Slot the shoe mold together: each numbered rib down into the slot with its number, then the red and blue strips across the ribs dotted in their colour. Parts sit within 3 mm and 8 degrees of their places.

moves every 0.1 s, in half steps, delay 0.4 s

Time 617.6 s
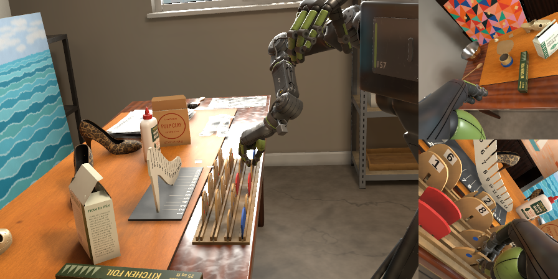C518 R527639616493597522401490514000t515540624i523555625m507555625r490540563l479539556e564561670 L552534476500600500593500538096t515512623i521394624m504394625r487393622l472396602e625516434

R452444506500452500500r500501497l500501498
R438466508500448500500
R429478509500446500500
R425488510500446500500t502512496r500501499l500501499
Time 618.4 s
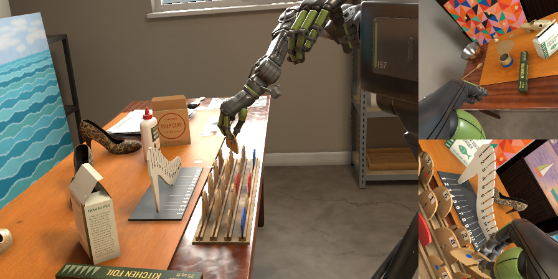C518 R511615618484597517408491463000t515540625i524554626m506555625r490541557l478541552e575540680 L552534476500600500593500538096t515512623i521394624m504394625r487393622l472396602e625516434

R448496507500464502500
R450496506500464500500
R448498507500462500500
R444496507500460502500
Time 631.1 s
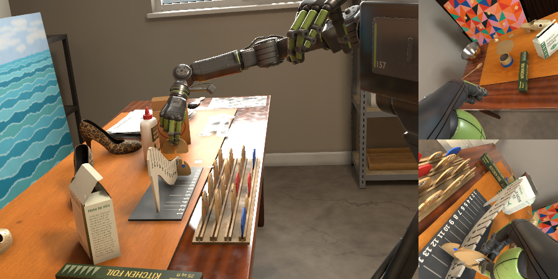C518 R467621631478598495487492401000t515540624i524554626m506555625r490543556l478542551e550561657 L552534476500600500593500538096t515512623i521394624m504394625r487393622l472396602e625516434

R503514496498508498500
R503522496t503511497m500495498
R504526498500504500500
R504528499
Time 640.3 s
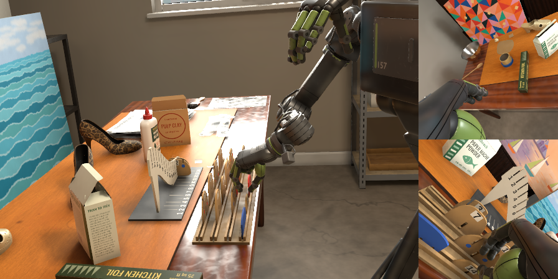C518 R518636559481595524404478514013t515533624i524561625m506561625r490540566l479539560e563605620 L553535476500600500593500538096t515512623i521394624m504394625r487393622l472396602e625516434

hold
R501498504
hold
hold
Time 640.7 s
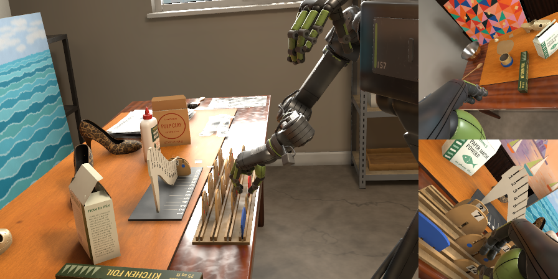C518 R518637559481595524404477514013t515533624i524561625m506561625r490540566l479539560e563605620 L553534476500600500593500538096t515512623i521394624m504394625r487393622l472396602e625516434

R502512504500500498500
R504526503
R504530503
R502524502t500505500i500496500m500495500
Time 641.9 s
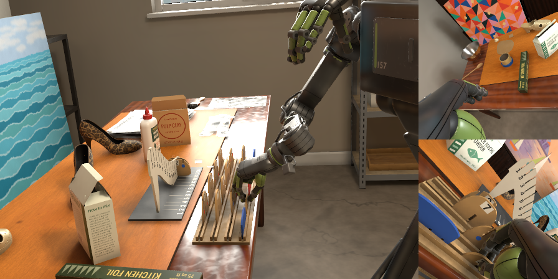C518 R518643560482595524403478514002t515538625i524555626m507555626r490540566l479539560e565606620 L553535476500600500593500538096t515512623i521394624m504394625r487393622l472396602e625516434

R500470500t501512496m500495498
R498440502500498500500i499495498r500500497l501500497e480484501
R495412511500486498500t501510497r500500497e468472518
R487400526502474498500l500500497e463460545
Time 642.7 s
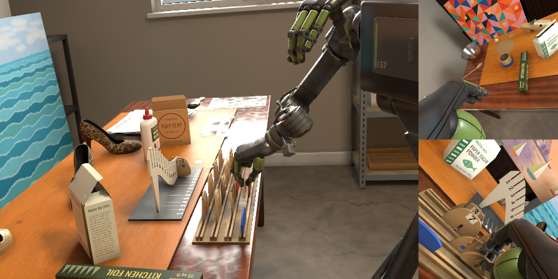C518 R517629561481596522402479507000t515539624i524554625m506554625r491540562l480539555e561603622 L553535476500600500593500538096t515512623i521394624m504394625r487393622l472396602e625516434

R440498600501446496500
R440500598501446496500r499501498l500501499
R443500594499448494500
R445500590499452496500
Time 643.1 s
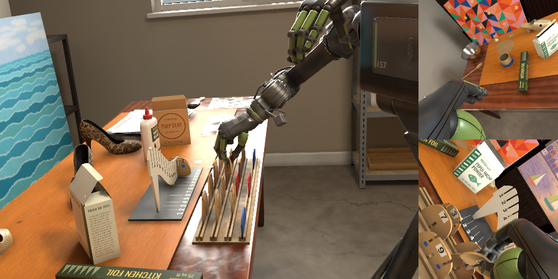C518 R506620578477596518406483470000t515539624i524554625m506554625r490540559l479540553e559588647 L553534476500600500593500538096t515512623i521394624m504394625r487393622l472396602e625516434

R451498579500460498500r500502499l500501499
R460498564500466498500
R465498555502470498500
R466500553502472500500
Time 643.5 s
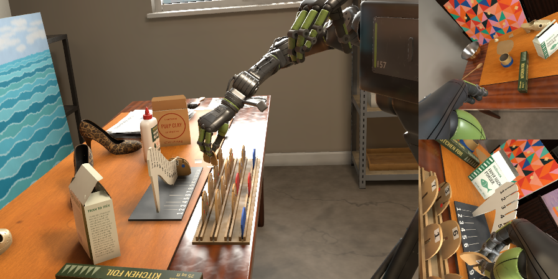C518 R494620598475596510425487436000t515539624i524554625m506554625r490541557l479541552e565564670 L553534476500600500593500538096t515512623i521394624m504394625r487393622l472396602e625516434

R467500555502470500500
R467498555502468498500
R467496555502468498500
R465498555502466498500
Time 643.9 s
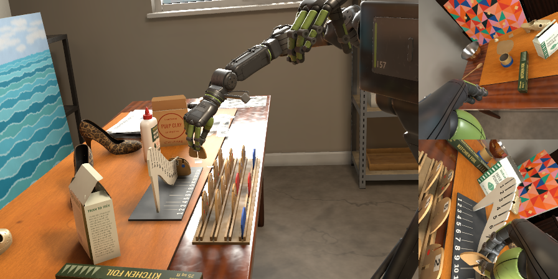C518 R484620612475597505443489419000t515539624i524554625m506554625r490543556l478542551e566554674 L552534476500600500593500538096t515512623i521394624m504394625r487393622l472396602e625516434

R461500559502464500500
R461500559502464500500
R472508548502472498500
R484518532502480498500
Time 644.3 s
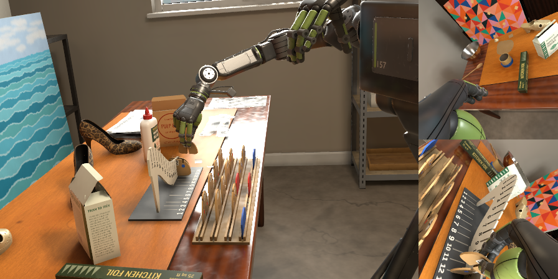C518 R477621624476597500462491408000t515539624i524554625m506554625r490543556l478542551e564557671 L552534476500600500593500537096t515512623i521394624m504394625r487393622l472396602e625516434

R494514517
R501504506
hold
hold
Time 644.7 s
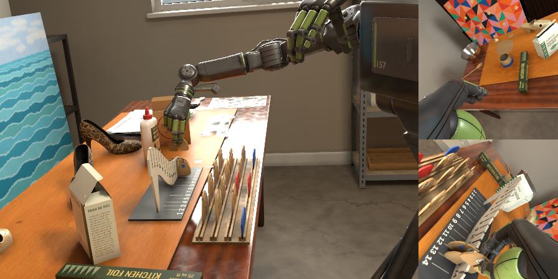C518 R469622635478597494484491402000t515539624i524554625m506554625r490543556l478542551e554565661 L552534476500600500593500538096t515512623i521394624m504394625r487393622l472396602e625516434

hold
hold
R502496498
R503496496
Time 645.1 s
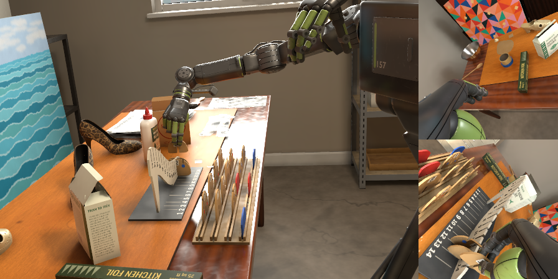C518 R468624636479598495487492401000t515539624i524554625m506554625r490543556l478542551e551566657 L553534476500600500593500538096t515512623i521394624m504394625r487393622l472396602e625516434

hold
hold
hold
R502504498497498506500
R502512500493498511500
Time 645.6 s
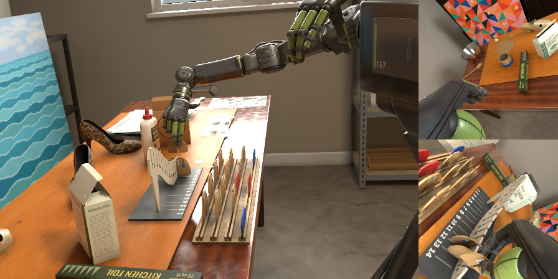C518 R468624636479598495487492401000t515539624i524554625m506554625r490543556l478542551e551566657 L552534476500600500593500538096t515512623i521394624m504394625r487393622l472396602e625516434

R502518500495500507500
R502520500
R502522498
R504522498
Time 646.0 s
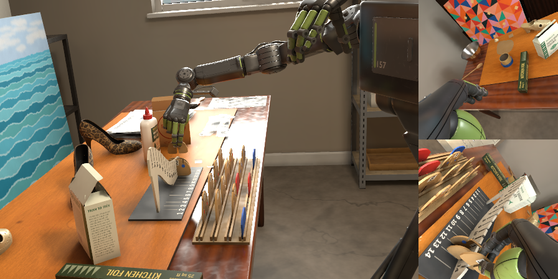C518 R468625636476597493488490401000t515539624i524554625m506554625r490543556l478542551e552566657 L552534476500600500593500538096t515512623i521394624m504394625r487393622l472396602e625516434

R504524499t502511496i499496499m499494497
R504522499
hold
R502504500
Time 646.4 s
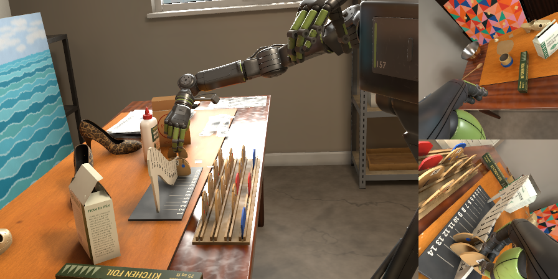C518 R468630636474596491488488402000t515539624i524554625m506554625r490543556l478542551e552569656 L552534476500600500593500537096t515512623i521394624m504394625r487393622l472396602e625516434

R502500500
hold
Rt501508498i499496499m500496499
Rt500503499i500499499m500499499
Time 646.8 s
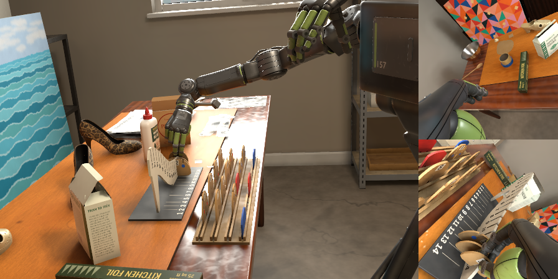C518 R468633636474596491488488401000t515540624i524554625m506554625r490543556l478542551e551571654 L552534476500600500593500538096t515512623i521394624m504394625r487393622l472396602e625516434

Rt500499500i500501500m500501500
Rt500497500i500503500m500503500
Rt500495500i500505500m500505500
Rt500496500m500504500
Rr500499502l500499502
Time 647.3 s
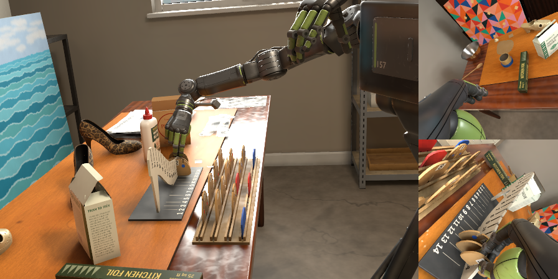C518 R468634636474596491488488401001t515539624i524555625m506554625r490543556l478542551e551571654 L552534476500600500593500538096t515512623i521394624m504394625r487393622l472396602e625516434

Rm500501500r500499504l500499503
R502492498502500500500t500499500m500501500r500497505l501497504
R502476498508500497500r500499506l501498505
R502462500513500494500l500500503
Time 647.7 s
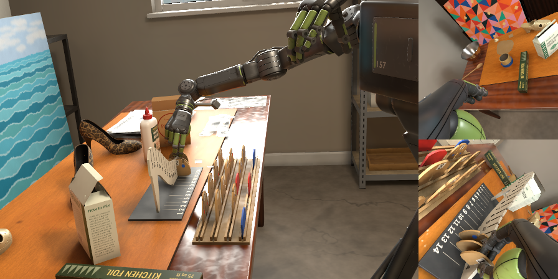C518 R468634636474596491488488401010t515534624i524560625m506559625r490543556l478542551e551571654 L552534476500600500593500538096t515512623i521394624m504394625r487393622l472396602e625516434

R501466510513500494500r500500504l500500503
R500482518511500495500
R500496514508500497500r500500502l501499502
R501504504
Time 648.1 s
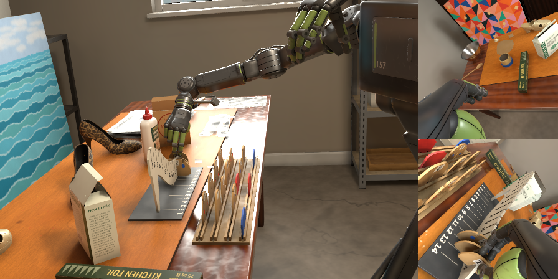C518 R468631636476597495488492401012t515534624i524560625m506560625r490540562l479539556e551570654 L552534476500600500593500538096t515512623i521394624m504394625r487393622l472396602e625516434

R502514500l500500501
R504522498
R504526499
R504528499
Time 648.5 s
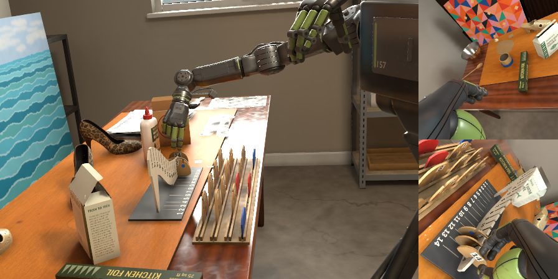C518 R468628639479598502487500401012t515533624i524560625m506560625r490540565l479539559e550567655 L552534476500600500593500538096t515512623i521394624m504394625r487393622l472396602e625516434

R502518500
Ri500502501
Ri500503501
Ri500504501
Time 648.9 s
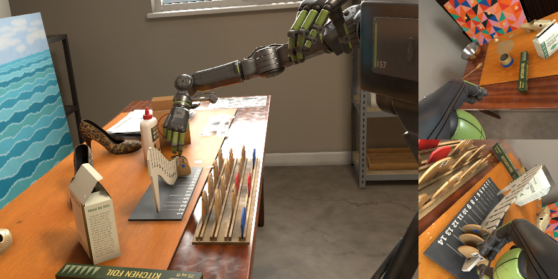C518 R468633639479598502487499401011t515533624i524559625m506560625r490540566l478539559e549568653 L553534476500600500593500538096t515512623i521394624m504394625r487393622l472396602e625516434

R504504501
R512484497500506500500
R521464493500512500500i501504501
R537462487500524502500i500501500
R548474482500536502500i500499500
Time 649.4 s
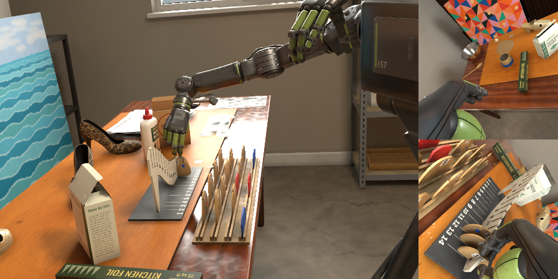C518 R468634639479598502487499401011t515533624i523559625m506560625r490541566l478539559e548569652 L553534476500600500593500538096t515512623i521394624m504394625r487393622l472396602e625516434

R555484475498546502500i500498500e563444571
R559490470498550502500e549430556
R557494471498548500500
R547494474496542501500
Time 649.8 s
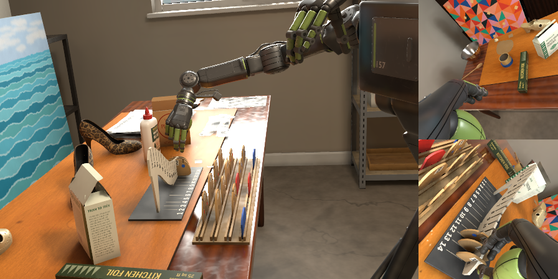C518 R471629638479598504478500403013t515533624i524563626m506560625r490541566l478539559e557566662 L552535476500600500593500537096t515512623i521394624m504394625r487393622l472396602e625516434

R541496477496536501500
R540496481498534500500
R540496481498534500500
R538494481498534502500
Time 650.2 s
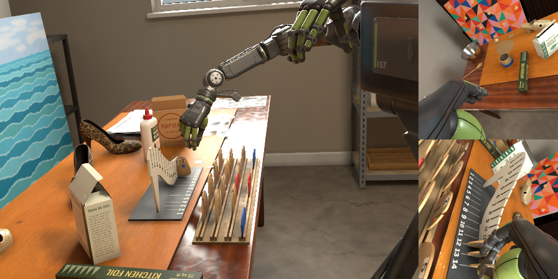C518 R483627633481597512446499416012t515533624i524561626m506560625r490541566l478539559e568553675 L553534476500600500593500538096t515512623i521394624m504394625r487393622l472396602e625516434

R540496481500534502500
R546494478500542500500
R553494475498550500500
R557494473498556502500
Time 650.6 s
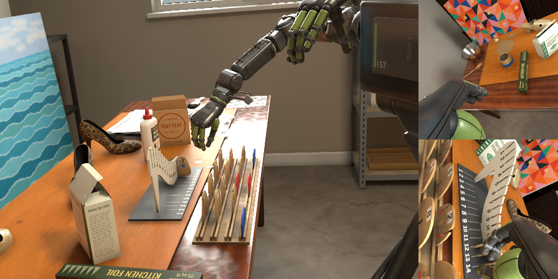C518 R492627629483597515426498433012t515533624i524561626m506560625r490541566l478539559e572546678 L552534476500600500593500538096t515512623i521394624m504394625r487393622l472396602e625516434

R559494472499556504500
R559498472499556504500
R559506472498556502500
R546518480500544500500
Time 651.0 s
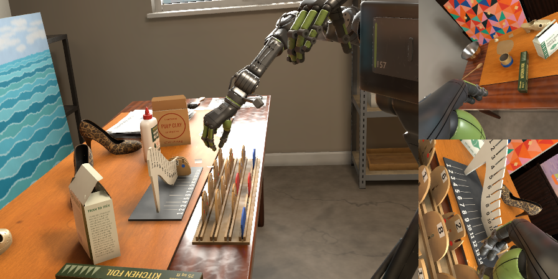C518 R502626624488597519409497458012t515533624i524561626m506560625r490541566l478539559e573544678 L552534476500600500593500538096t515512623i521394624m504394625r487393622l472396602e625516434

R529530488500532500500
R515524494500518500500
R508510497
hold
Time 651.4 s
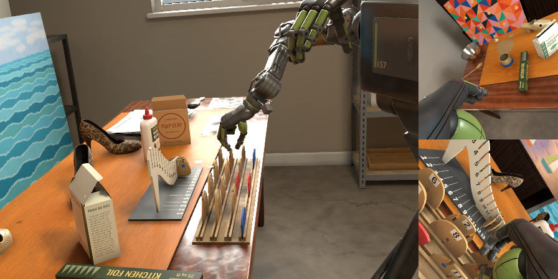C518 R514626619493598521400493498012t515533624i524561626m506560625r490541566l478539559e570554676 L553534476500600500593500538096t515512623i521394624m504394625r487393622l472396602e625516434

hold
R500516502500500498500
R499532504
R499538504502498498500
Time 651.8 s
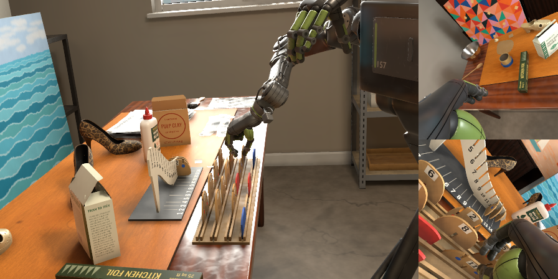C518 R518631617496598521401493514012t515533624i524561626m506560625r490541566l478539559e569562673 L552534476500600500593500538096t515512623i521394624m504394625r487393622l472396602e625516434

R500532502t500504500i500495500m500496500
R502518500500500500500
Rt500504500i500494500m500496500
Rt500504500i500494500m500495500
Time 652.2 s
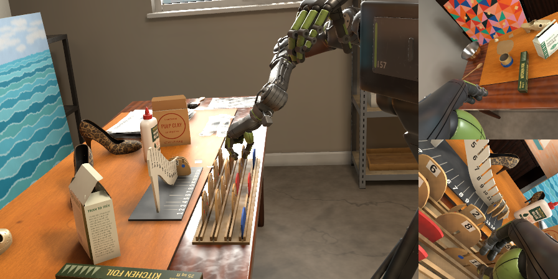C518 R518635618497598521401494514012t515533624i524561626m506560625r490541566l478539559e569564672 L553534476500600500593500538096t515512623i521394624m504394625r487393622l472396602e625516434

R502498500t500504500i500494500
Rt500499500i500498499m500495500
Rt500504498i499497498m500500499
Rt501509497i498495498m500499499r500500498l501501499
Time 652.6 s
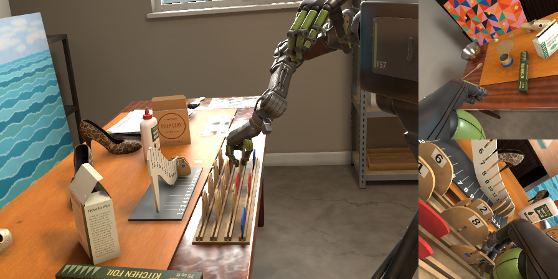C518 R518639618497598522401494513004t515537624i524556626m506557625r490541566l478539559e569566672 L552534476500600500593500538096t515512623i521394624m504394625r487393622l472396602e625516434

Rt501515495i499496498m500497498r500500497l501500497
Ri499496498l501501497
R502494500i499496498r500500497
R502470500t501513496i499496498r500500497l500500498
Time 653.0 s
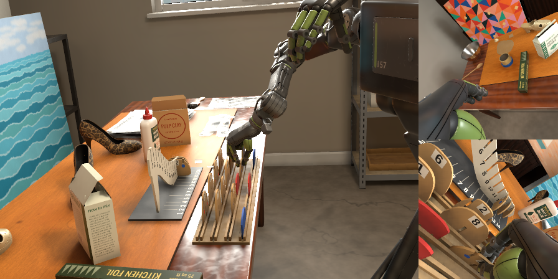C518 R518639618497598522401494513001t515536625i524551626m506552625r490541566l478539559e569566672 L552534476500600500593500538096t515512623i521394624m504394625r487393622l472396602e625516434

R502440500i499496498l500500498
R502410500500494500500i499496498r500500497l500500498
R498396500500486500500
R484410502500470500500t503513496i499499499m499496498r500501497l500501498
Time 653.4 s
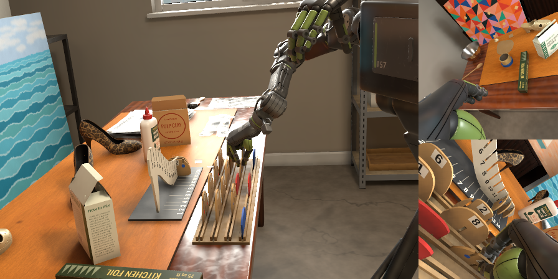C518 R518639618497598522401494513000t515537624i524551626m506552624r490540563l479540556e569566672 L552534476500600500593500538096t515512623i521394624m504394625r487393622l472396602e625516434

R468434502498454500500
R454458500498446500500
R442474501498444500500i500498499r499501498l500501498
R434486502498446500500
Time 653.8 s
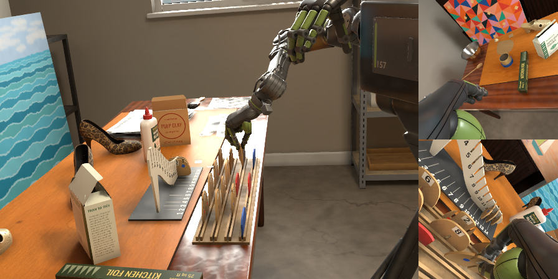C518 R517622618496598522401494508000t514537624i523550625m506553625r490540559l479540554e570556675 L552534476500600500593500538096t515512623i521394624m504394625r487393622l472396602e625516434

R434492502498446502500
R438498502498448502500
R440498502498450502500
R442500501498452502500
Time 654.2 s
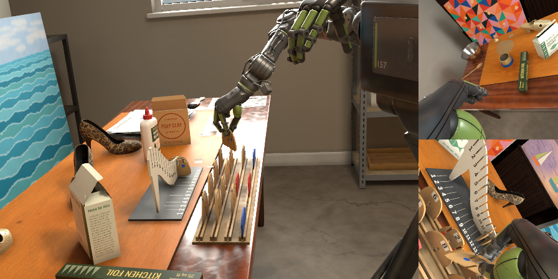C518 R508612618489598519404495471000t514537624i523550626m506553625r490541557l478541552e573541679 L553534476500600500593500538096t515512623i521394624m504394625r487393622l472396602e625516434

R444500501498454502500
R444502501498454502500t504513496m500495497r500501500
R440502502500450502500
R436502500500446502500
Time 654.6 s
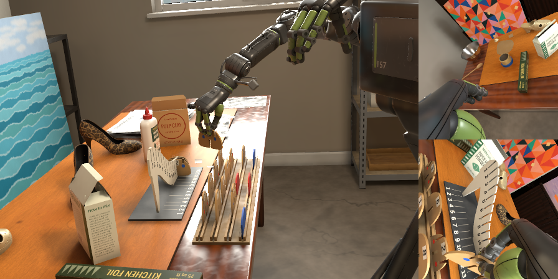C518 R493612618483598512422495437000t514537624i523550626m506553625r490542556l478542551e572544678 L552534476500600500593500538096t515512623i521394624m504394625r487393622l472396602e625516434

R436502500500446502500e433560432
R439504500499448504500e425544421
R454512500501460504500
R474518499500474502500
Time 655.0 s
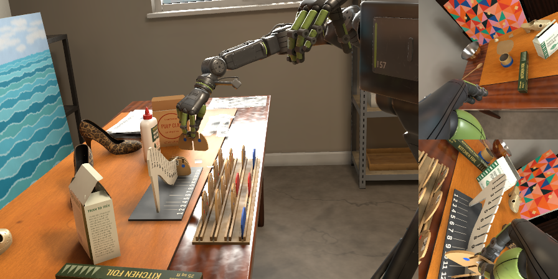C518 R480613619479598505448493415000t514537625i523550626m506553625r490542556l478542551e566556673 L552534476500600500593500538096t515512623i521394624m504394625r487393622l472396602e625516434

R490512501
hold
R504498501502500502500
R504498501
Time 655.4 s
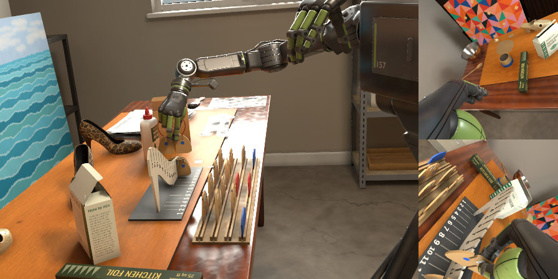C518 R467615618478597496482492402000t515537625i523550626m506553624r490543556l478542551e552566657 L552534476500600500593500538096t515512623i521394624m504394625r487393622l472396602e625516434

hold
hold
R501500496502508498500
R501502494504516498500
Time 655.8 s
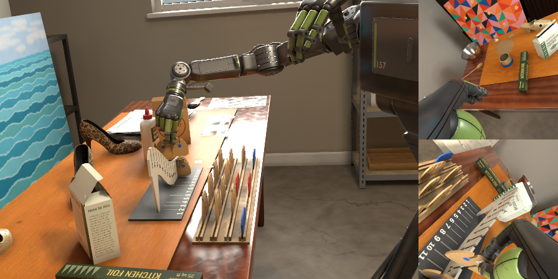C518 R465617618478597495487492401000t515537625i523550626m506553624r490543556l478542551e549567654 L553534476500600500593500538096t515512623i521394624m504394625r487393622l472396602e625516434

R501504496504520499500
R501506496504518499500
R503518496502512500500
R504530498i500499499
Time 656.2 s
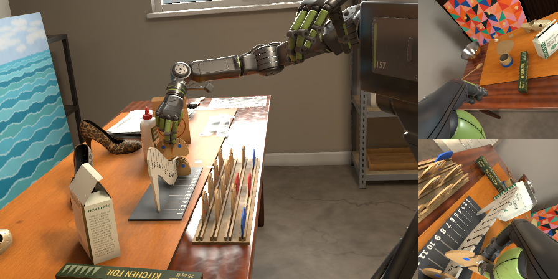C518 R465617618478598496485493401000t515537625i523550626m506553624r490543556l478542551e549567654 L552534476500600500593500538096t515512623i521394624m504394625r487393622l472396602e625516434

R502534498500500500500
R502534500
R502532500
R504526499
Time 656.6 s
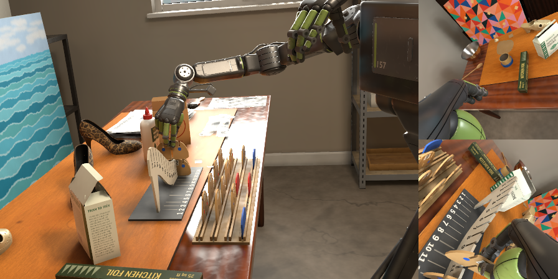C518 R465620618479598501473495404000t515537625i523550626m506553624r490543556l478542551e551567656 L553534476500600500593500538096t515512623i521394624m504394625r487393622l472396602e625516434

R504514499
hold
R502498500
hold
